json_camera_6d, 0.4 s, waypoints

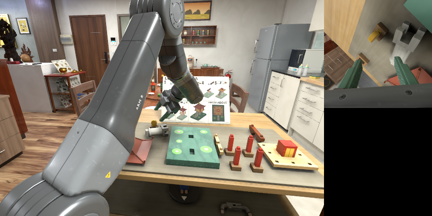R -13 29 837, -53 61 58, 40 79 -46, 58. Base. Camera 1299, 0 -94 -34
{"arm": {"position": [-0.013, 0.029, 0.837], "rotation": [0.747, 0.015, 0.665, 0.398, 0.791, -0.464], "gripper": 0.058}, "base": [0.000, 0.000, 0.000]}

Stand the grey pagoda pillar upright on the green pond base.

{"arm": {"position": [0.003, 0.050, 0.837], "rotation": [0.769, 0.342, 0.540, 0.290, 0.566, -0.772], "gripper": 0.058}, "base": [0.000, 0.000, 0.000]}
